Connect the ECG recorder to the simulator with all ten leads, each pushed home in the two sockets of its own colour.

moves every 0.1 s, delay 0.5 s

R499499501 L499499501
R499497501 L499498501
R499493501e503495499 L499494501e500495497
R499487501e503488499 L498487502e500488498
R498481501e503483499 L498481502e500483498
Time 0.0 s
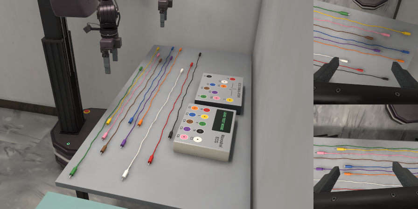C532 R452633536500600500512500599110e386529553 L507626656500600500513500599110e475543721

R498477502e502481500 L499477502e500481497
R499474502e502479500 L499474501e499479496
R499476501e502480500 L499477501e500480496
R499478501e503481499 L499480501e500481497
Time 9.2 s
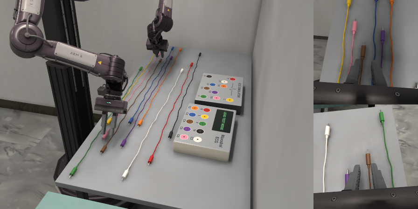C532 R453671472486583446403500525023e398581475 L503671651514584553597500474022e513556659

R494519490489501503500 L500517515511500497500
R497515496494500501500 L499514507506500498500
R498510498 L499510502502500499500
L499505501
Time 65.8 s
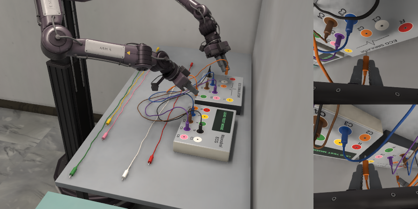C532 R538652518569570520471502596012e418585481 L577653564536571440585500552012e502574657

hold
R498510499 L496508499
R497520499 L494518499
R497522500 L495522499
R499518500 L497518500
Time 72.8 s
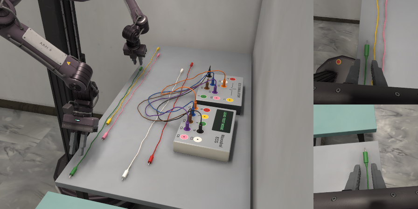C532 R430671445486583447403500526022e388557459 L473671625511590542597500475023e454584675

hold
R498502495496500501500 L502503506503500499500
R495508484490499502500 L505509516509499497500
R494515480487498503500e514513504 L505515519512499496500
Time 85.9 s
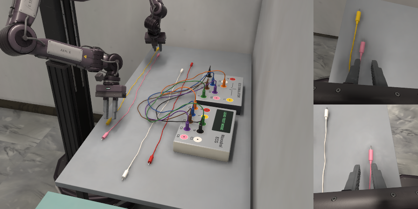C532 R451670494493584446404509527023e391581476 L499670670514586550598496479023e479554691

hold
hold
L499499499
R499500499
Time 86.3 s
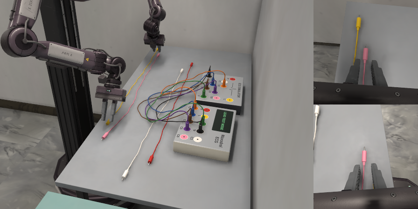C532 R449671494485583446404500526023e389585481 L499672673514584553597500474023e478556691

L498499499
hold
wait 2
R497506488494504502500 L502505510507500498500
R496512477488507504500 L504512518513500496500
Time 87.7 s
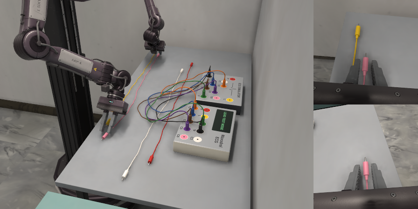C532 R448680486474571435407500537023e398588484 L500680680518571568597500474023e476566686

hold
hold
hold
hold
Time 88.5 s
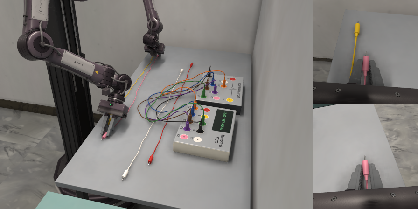C532 R448682486473571434407500537012e400590486 L500682680519570569596500473012e477568684

R500488499500499499500 L501477495499500499500
R502477498500497495500 L506465485498503496500
R505471498501495490500 L511460473497507492500
R510471497502493487500 L515464463494509489500
R514474497503491485500 L518470457491509488500
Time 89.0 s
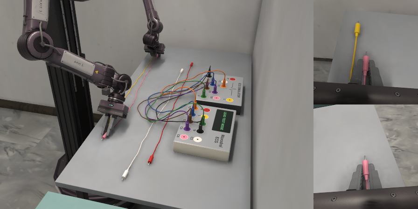C532 R448682486474571434407500537012e400590486 L500682680519570569596500474012e477568684

R518476496504491483500 L520475454487508489500
R522477496506492482500 L520478452483507491500
R524478496508494481500 L521481451480504494500e517476500
R525481496509495482500 L521484450479502496500e505486502
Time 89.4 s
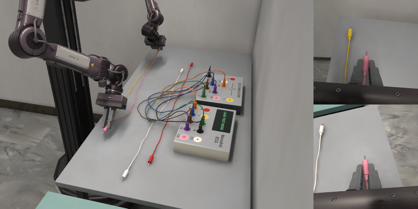C532 R450672485485574434406509532012e397585478 L504667671529571564594491467012e477561688

R526483495510496482500e487481490 L520488449479500497500
R527485495512497483500e480486495 L522489448479499498500
R529487494513499484500 L523490447479498500500
R530488494515501485500 L523490447479497501500
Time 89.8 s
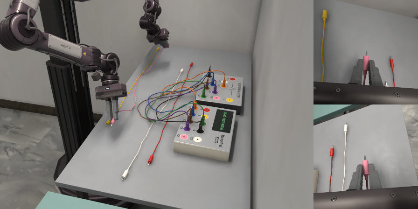C532 R459662483513579440408532522012e397571466 L513657651546577544587469462012e489551688

R530489495516502486500 L523491448479496501500
R530490495517503487500 L522490448479495502500
R530490495518504489500 L522490449479494502500
R529490494518505490500 L522491449479494503500
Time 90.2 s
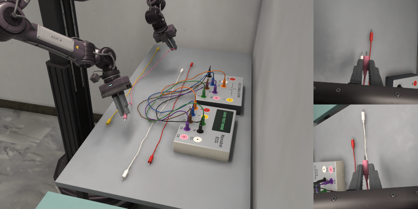C532 R471654481537581454418551525012e392562460 L523652628549585518586456474012e490548688

R530490494518506491500 L522493448480493503500
R531491494519506492500 L522494448481492503500
R531492494519507493500 L522495448481492503500e508523476
R531492494519507494500 L523496448480492504500e508523474
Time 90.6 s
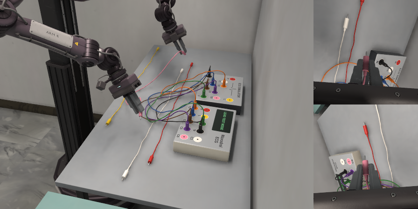C532 R485650479552581472431559542012e388558459 L533648605547588494588453495012e492553684

R531493493519507495500e518508501 L522497448481491504500e507525470
R531495493519508496500 L522496448482490504500
R530499493519509498500 L523498448482489504500
R529505493519509499500 L522503449483488505500
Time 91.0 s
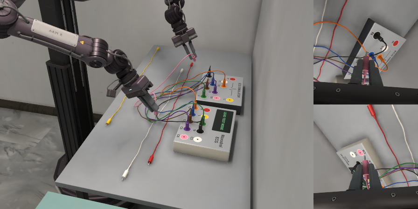C532 R499646476561579490443552563012e390558459 L543645582544585473589460519012e495563677

R523512494519508499500 L519511455484487506500
R515518496519508500500 L516518464485486506500
R508516498516508500500 L510520476489487506500
R503511500512506501500 L504516487494489505500
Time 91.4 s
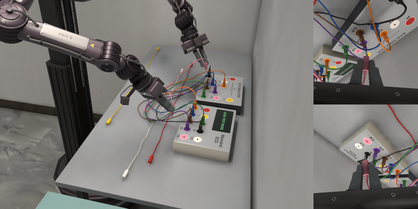C532 R513644473565575505455534582012e396562460 L554644558544578456587474541012e497573664

R500505501507503501500 L500510496497493503500
R500500502502501500500
R500499502
hold
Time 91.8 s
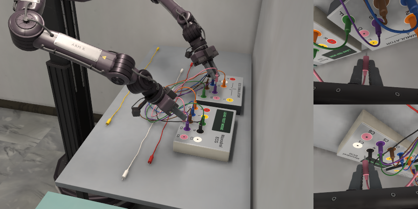C532 R522651470567572518466508594012e405569464 L562650539547571447578494562012e497583647

hold
hold
L500499502
R499498501 L501499503
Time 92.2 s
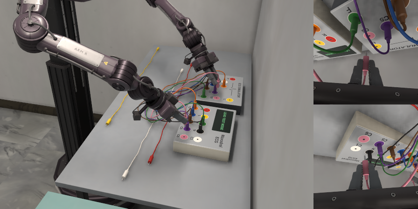C532 R523653470568571521470500595012e408571465 L563653537548571448573500568012e495586641

hold
hold
hold
R498509501 L500508501
R498518501 L500517502
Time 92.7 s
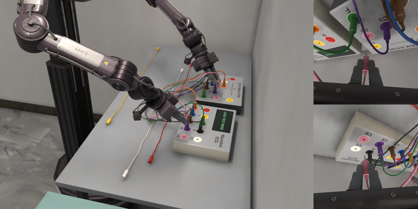C532 R523653470567571521470500595012e408572465 L563653537548571449573499568012e495586641

R498521501 L499520501
R499518501 L499518501
R499515501 L499514501
R499511501 L499509501
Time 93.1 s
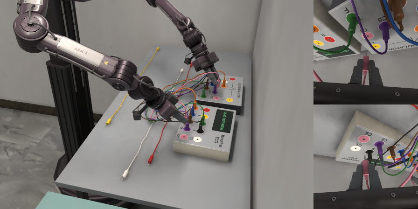C532 R523653470568571521470500595012e408571465 L564654538548571449573499568012e495586641

R499507501 L499507502
R499504501 L499505502
R499502501 L499503501
hold
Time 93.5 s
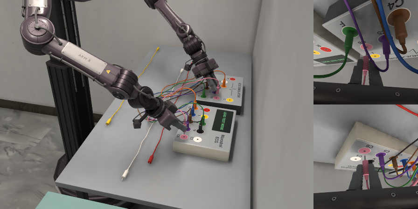C532 R523662470567571521470500595012e411575468 L564662538548571449573499568012e494588638

hold
R499505501 L500505501
R498510501500500501500 L499511502501500501500
R497514500499500502500 L499514502
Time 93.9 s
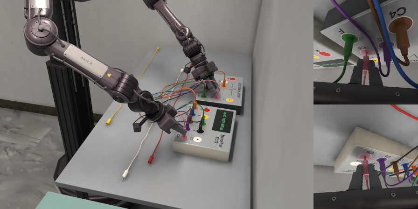C532 R523665470568570521470500595012e412576470 L564665538549571448573499568012e494588637

R497514500 L498514502
R496516500 L498516503502500502500
R496517500499500505500 L498518503
R496515500 L498518503
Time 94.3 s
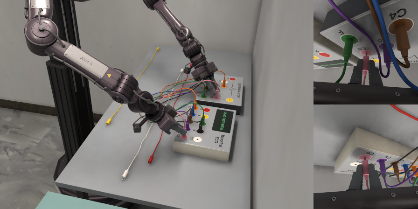C532 R523666470568570521470500595012e413576470 L564666538549570448573499568012e494588636

R495514500 L497515504503500503500
hold
hold
R497507501500501503500 L498508502503501502500
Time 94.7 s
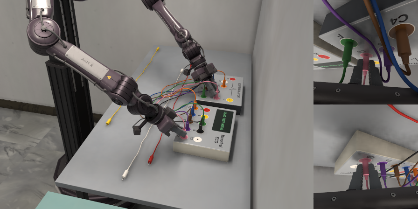C532 R523668470569569521470501595012e415577472 L564667538549570448573500568012e493589634

R498500501500500502511 L499502501502501501511
R498499501 L499501501
R498499501500500501500
hold
hold
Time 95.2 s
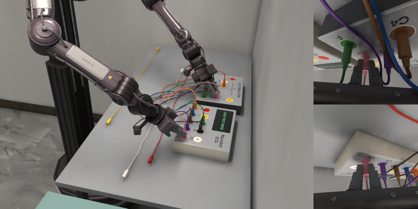C532 R523668470568570521470501595012e415577472 L564668538549570448573500568012e493589634

hold
R499497502 L499497502
R498493501 L497488505
R495487500499500500500 L494477508
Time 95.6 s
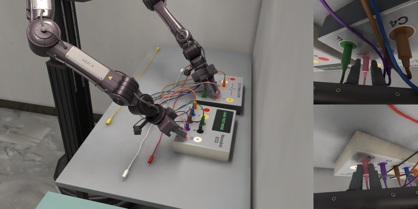C532 R523668470568570522470500595012e414577471 L564668538548571448574500568022e493589635

R491478499495500498500 L489463514503502501500
R488471499491499495500 L484454522506504502500
R485468499487498494500 L480459534509506502500
R483470501483498495500 L478472544512507503500e504481536
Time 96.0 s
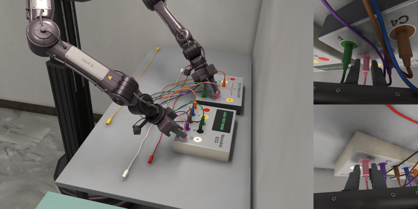C532 R523668470567571521470500595023e413577471 L563668538548571449574499568022e493589635

R481474506482498496500 L478487551513508504500
R477480511482498497500 L478498555513508504500
R474487514482498499500 L477503556513508504500
R472493517482499501500 L477503557513508503500
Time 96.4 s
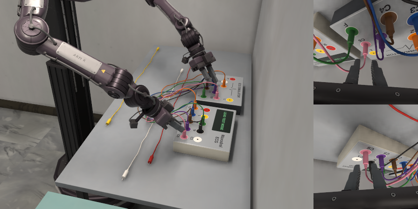C532 R519659469570570517470507595023e405574467 L559653543546574451575497566023e493586647

R472499519482499504500 L477504557513508503500
R473502521483499506500 L477504557513508504500
R473503521484499509500 L477504556513508504500
R473504520485500511500 L478504556514508504500
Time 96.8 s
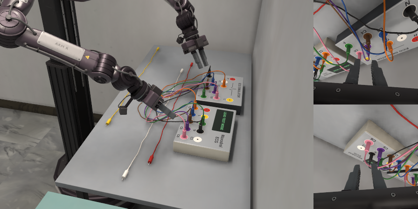C532 R511648471573568501468534589023e392566463 L550646564537584460582490556023e493577664

R473504520486500513500e504507503 L477504556514508504500
R473504520488500514500 L477504556513507504500
R473504520489499515500 L477504556513507503500
R472504520490499516500 L477503555513508503500
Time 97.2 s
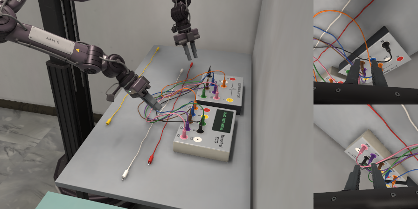C532 R499646479570570484464554576023e385564463 L540647589529592474589484543023e491566677

R473505520492499516500 L477503555513508504500
R473507520493499517500 L478503555513507504500
R474509519493499518500 L477505555513507503500
R475511518494499518500 L478508554512508503500
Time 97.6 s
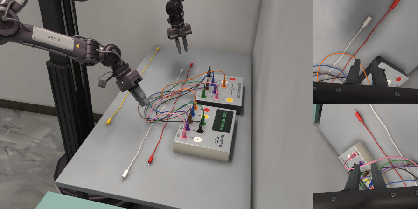C532 R487648488556577469452561564023e386566464 L530649613522597490594482528023e489553687

R474514518495498518500 L478512554512508503500
R475515518496498518500 L478515553513508503500
R476518517497497518500 L478519551513508503500
R477520516498497518500 L478521550513507503500
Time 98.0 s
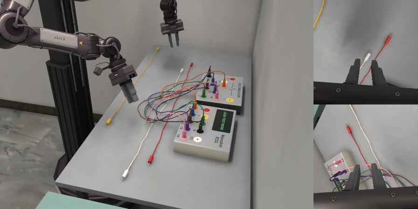C532 R475650497536584459436554555023e391571466 L521650638517598507598483514023e488538692

R478521515499496518500 L478522550513507503500
R479521515500495518500 L479521549513508503500
R480520513500494517500 L481519546513508503500
R482517511501493516500 L483516539512507503500
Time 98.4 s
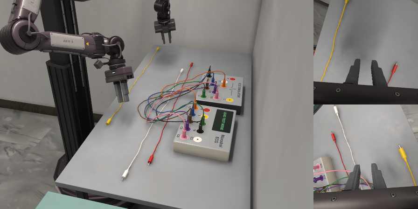C532 R465656504514587453422539549023e396578472 L512655661514596523599486499023e488529693

R487512508503493510500 L487512528510506502500
R492508505504494504500 L491507518508505502500
R496504502502496501500 L495502508505503501500
R498501500
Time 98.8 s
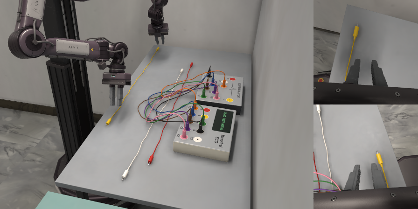C532 R454666512490587451410513542023e395589485 L502666686513590542598494483023e485535694

hold
hold
hold
hold
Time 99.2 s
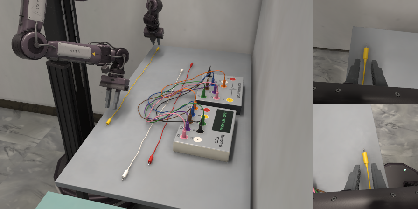C532 R450671516483587453406500534023e393591489 L497671697514584552597500475023e484540694

R498500499
R498500498 L498499498
hold
L499500499
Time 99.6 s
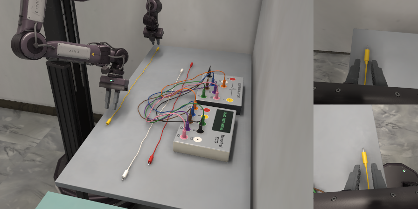C532 R450671516484587453405500532023e393591489 L497671698514583553597500474023e483540694

hold
hold
R497507491494500502500 L502505509506499498500
R495514483488500504500 L505512517512499496500
R496518483488500504500 L505517515513500496500
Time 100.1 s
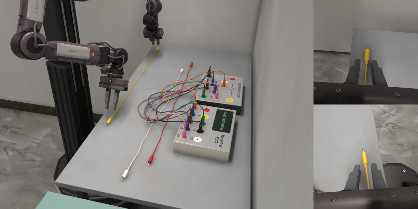C532 R450671515484587453405500532023e393591488 L497671697514583553597500474023e483540694

R497519489490500503500 L503518510511500497500
R498518494494500502500 L500517504507500498500
R499515498 L499514501
R498509500 L499507500
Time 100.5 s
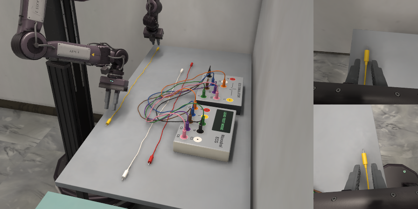C532 R449673514483585450405500532023e395591488 L498672699515581556597500475023e483543693

R498503500 L499502499
hold
R498502500501499500478 L499500499499500500478
hold
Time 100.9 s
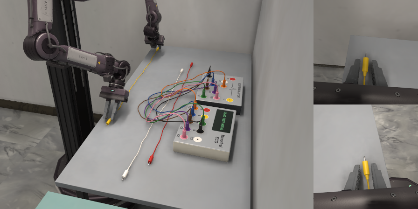C532 R448681509479575438405500532023e403593491 L499680704518571568597500475023e479556690

hold
hold
hold
hold
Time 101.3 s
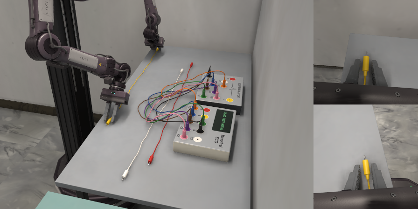C532 R448682509479575438405500532023e403593492 L499682704518570569597500475022e479558689

hold
hold
hold
hold
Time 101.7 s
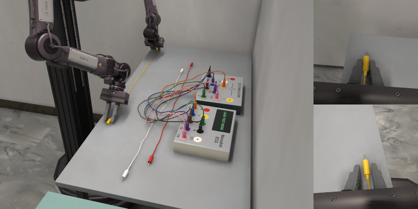C532 R448682509479575438405500532023e403593492 L499682704518571569597500475012e479558689

R498496499 L500489498
R498488499501500499500 L501476495499499500500
R502476499502499495500 L505465483496498500500
R507470499504498491500 L510461467492497500500
R513469498505497487500 L514465456488496499500
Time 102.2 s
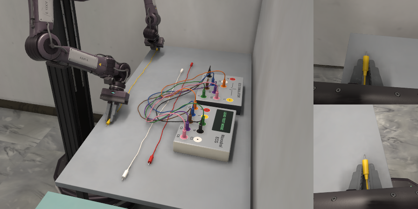C532 R449682509479575438405500532012e403593492 L499682704518571569597500475012e479558689

R518471498506497485500 L517472451485495499500
R523474498507496484500 L519476448484493498500
R525478498508496484500 L518479447485492497500
R527480498508496483500 L518483446486493495500
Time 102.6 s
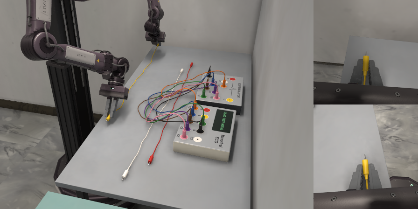C532 R449675509484578439405504531012e401591488 L501671699517574565597498476012e481551692

R528482498508496483500 L518486445486493494500
R529484497509496484500 L519488444486492493500e504512496
R530486498509497484500e494489491 L520490444486492493500
R531487498509497484500e491493495 L519491444487492492500
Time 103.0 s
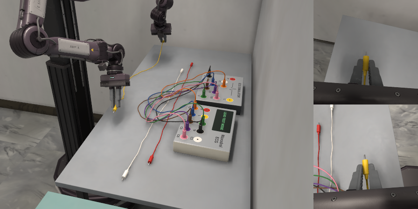C532 R458663508505585447406523527012e400583476 L509659677514586549599492486012e485541693

R531489498510497484500 L519491445487492491500
R532490497510497484500 L519491445487492491500
R532491497511497485500 L519491444488493491500
R532491497512498486500 L519492444488493490500
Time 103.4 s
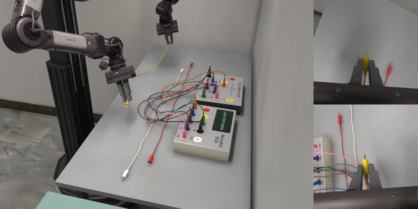C532 R471656507529587460413541526012e400575468 L518654653518593532598481500012e486544691

R532491497513499487500 L519492444488493489500
R532491498514499488500 L520491445488493489500
R532492498515499489500 L521491445487493490500
R532492499516500490500 L522493446487494490500
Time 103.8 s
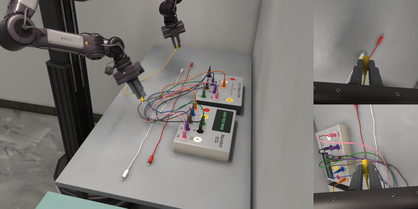C532 R486651506551582474423557530012e395572466 L527650628527595516594470517012e487555687

R533493499517502493500 L524494447487495490500
R533494498517503495500 L527495449486495490500
R533494498518503497500 L530496450485495491500
R533495498518504499500 L531496450485496492500e519505474
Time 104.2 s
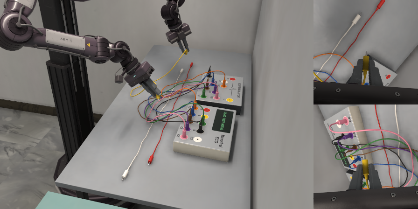C532 R501647505566575491434563541012e394571466 L536646604540591503586461533012e488567679

R533496498517505501500 L532496451484497493500
R533497498517505502500 L532497451483498495500
R534498498517505503500 L532498451483499498500
R532503498516506504500 L531500452483499501500
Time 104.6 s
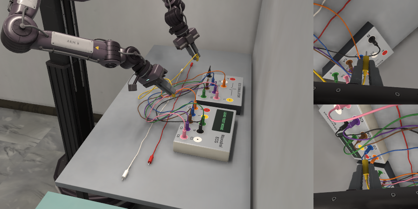C532 R516645504573568507442557559012e398573467 L547644580553584489577458549012e491574669

R530508498516507505500 L530505453484500504500
R525513499516507506500 L526513459485500507500
R518516500515507506500 L521519467486500509500
R510514500513506505500 L514519479488501509500
